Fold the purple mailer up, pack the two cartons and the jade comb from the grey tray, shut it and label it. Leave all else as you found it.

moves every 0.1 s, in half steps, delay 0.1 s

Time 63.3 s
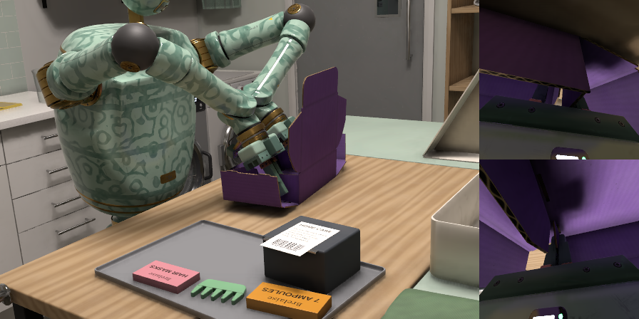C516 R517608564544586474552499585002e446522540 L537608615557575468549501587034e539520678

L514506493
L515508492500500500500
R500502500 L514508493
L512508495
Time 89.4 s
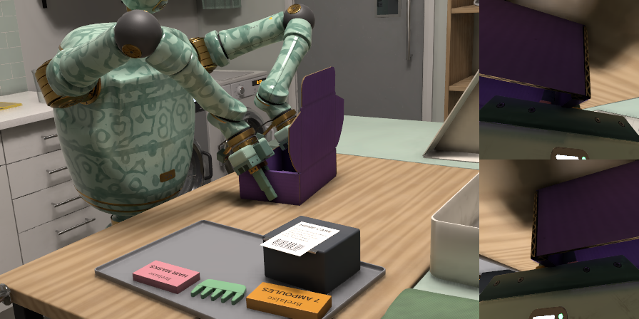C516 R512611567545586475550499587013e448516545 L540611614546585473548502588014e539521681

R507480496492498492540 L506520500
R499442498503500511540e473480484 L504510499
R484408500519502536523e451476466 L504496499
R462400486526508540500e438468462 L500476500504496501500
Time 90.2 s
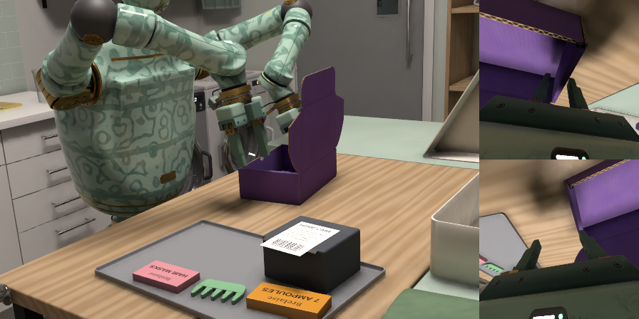C516 R497586554520597488569494572075e425508532 L538599615532593482546501589034e538514687

R438498398516576488500 L493442519519502536500
R452500402517584484500 L505442535516504531500
R464500410519592482500e430538467 L523446552515506527500
R472500412520594480500e437540473 L541454563511510520500
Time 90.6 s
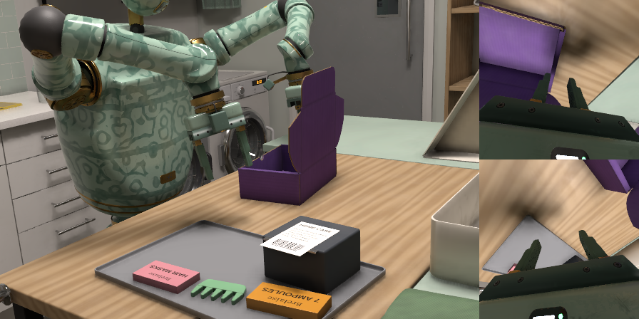C516 R486586533524596488596478515075e406514522 L540586623509599494549501587034e536511696

R474504412518592480500e444538479 L554462568507512512500
R476504413520592479500e450534484 L557466571506514508500e496512561
R478502413523592477500 L556468569506514508500e496514555
R480502414523592475500 L536480545e496508530
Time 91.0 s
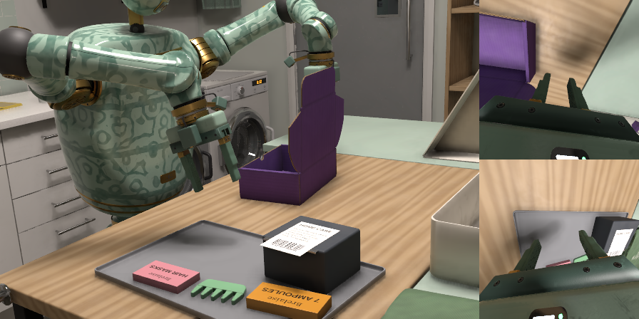C516 R482587516529595485582467453075e396520519 L550579636502600497557501582034e535511706

R482502414524592473500 L512494518
R480504412524590473500
R481502408524588473500
R480504405524588473500
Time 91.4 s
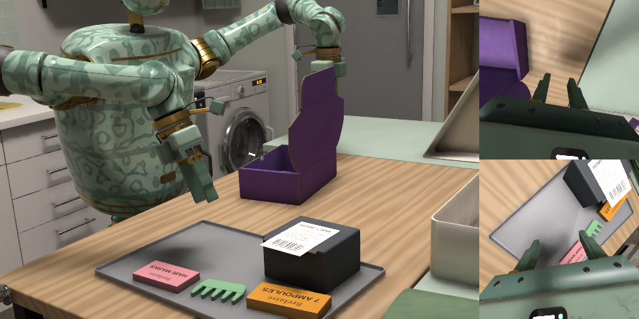C516 R478587493536591480515473405075e387528517 L553577639500600499558501581034e534512710

R479504403524588471500
R479504401525590469500e494514498 L500500500
R481504404522586471500 L500500500500502500500
R488500439513554481500
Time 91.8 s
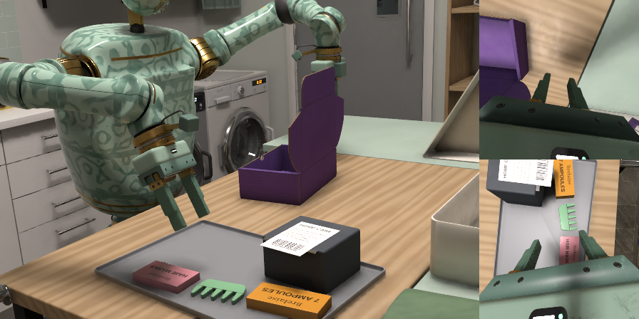C516 R473588471539588472447497415075e386532516 L553577639500600499559501581034e534512710

R495500480
R500498500500502500500
hold
hold
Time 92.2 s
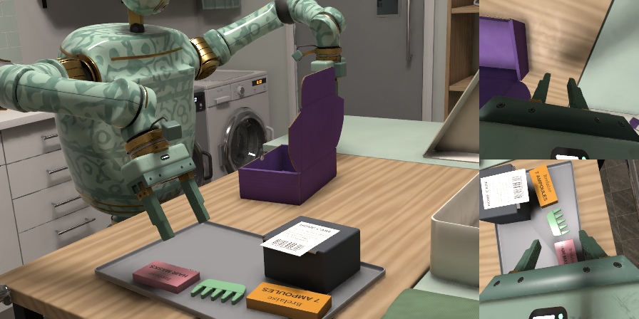C516 R473588468539587471440500420075e387533516 L553577640500600499559501581034e534512710

R500500500
B501492507
B503478521
B505466532
